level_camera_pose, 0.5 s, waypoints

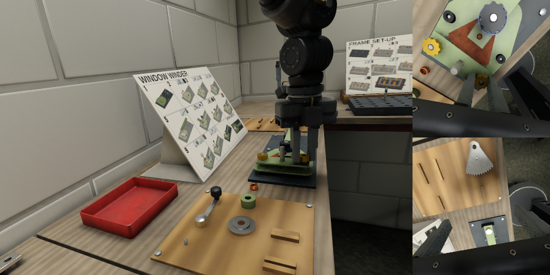R 317 93 850, 0 100 0, 91 0 -42, 110. L 194 209 476, 0 100 0, 100 0 1, 22. Base. Camera 1126, -3 29 96, 99 11 0
R579523463500600500591500458110 L548552369500600500600500501022 B500500500

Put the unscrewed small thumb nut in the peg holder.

L548552369500600500599500489037
